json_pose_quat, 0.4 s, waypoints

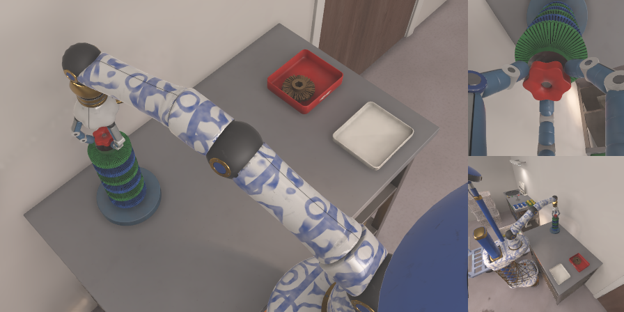R 704 123 289, 13 2 -99, -56 83 -6, 44, tips 0 -29 146, 27 15 146, -25 16 146. Base. Camera -2 368 1232, 41 -36 -84, -70 -71 -3
{"arm": {"position": [0.704, 0.123, 0.289], "rotation": [0.063, -0.292, 0.954, -0.010], "gripper": 0.044, "thumb": [0.000, -0.029, 0.146], "index": [0.027, 0.015, 0.146], "middle": [-0.025, 0.016, 0.146]}, "base": [0.000, 0.000, 0.000]}

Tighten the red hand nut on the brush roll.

{"arm": {"position": [0.703, 0.123, 0.289], "rotation": [0.058, 0.188, 0.980, 0.022], "gripper": 0.030, "thumb": [0.000, -0.011, 0.139], "index": [0.005, 0.002, 0.136], "middle": [-0.005, 0.003, 0.136]}}
